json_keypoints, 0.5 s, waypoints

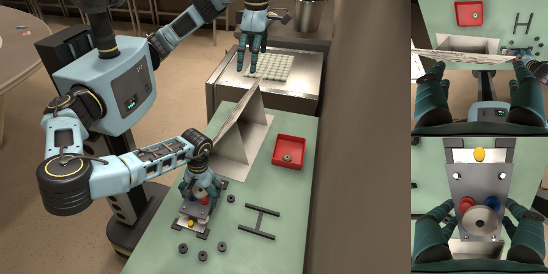R 418 -175 51, 0 0 -100, -100 -1 0, 82, tips 18 -48 131, 19 49 132, -19 49 132, -19 -48 132. L 490 88 402, 0 0 -100, 0 -100 0, 112, tips 19 66 131, 19 -66 131, -19 -66 131, -19 66 131. Base. Camera 640 -609 729, -30 68 -67, 93 37 -5
{"right": {"points": [417.6, -175.2, 171.4, 468.9, -174.1, 51.6, 367.4, -175.5, 51.2], "thumb": [18.3, -48.3, 131.1], "index": [18.6, 49.5, 131.6], "middle": [-18.6, 49.4, 131.8], "ring": [-18.6, -48.4, 131.7]}, "left": {"points": [490.7, 88.1, 521.9, 490.5, 22.4, 401.9, 490.5, 154.1, 402.0], "thumb": [18.6, 66.1, 131.0], "index": [18.6, -66.1, 131.0], "middle": [-18.6, -66.1, 131.0], "ring": [-18.6, 66.1, 131.0]}, "base": [0.0, 0.0, 0.000]}

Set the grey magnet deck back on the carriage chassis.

{"right": {"points": [418.5, -176.3, 169.7, 461.4, -175.7, 49.6, 374.9, -175.6, 49.8], "thumb": [18.3, -24.5, 130.1], "index": [18.6, 12.4, 127.7], "middle": [-18.6, 12.4, 127.8], "ring": [-18.6, -13.4, 127.7]}, "left": {"points": [491.8, 88.6, 521.4, 491.5, 22.9, 401.4, 491.5, 154.6, 401.5]}, "base": [-0.2, 0.0, -0.001]}
